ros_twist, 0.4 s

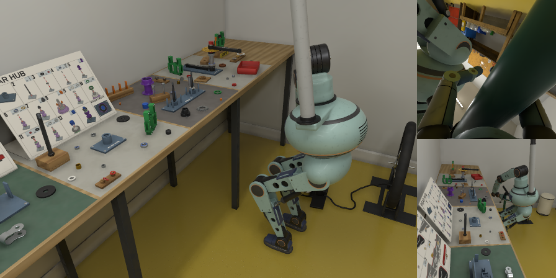R -57 -322 504, -81 58 -6, -58 -79 19, 24, tips 0 -17 147, 14 9 147, -18 19 148. Base. Camera -497 1320 1428, 53 -69 -50, -81 -59 -4

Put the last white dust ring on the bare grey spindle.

twist: {linear: {x: -0.005, y: -0.023, z: 0.009}, angular: {x: 0.08, y: 0.04, z: 0.23}}
gripper: {position: 0.018}
thumb: {thumb_x: 0.000, thumb_y: 0.000, thumb_z: 0.000}
index: {index_x: 0.000, index_y: 0.000, index_z: 0.000}
middle: {middle_x: 0.009, middle_y: -0.016, middle_z: -0.003}
cmd_vel: {linear: {x: 0.000, y: 0.000}, angular: {z: 0.000}}
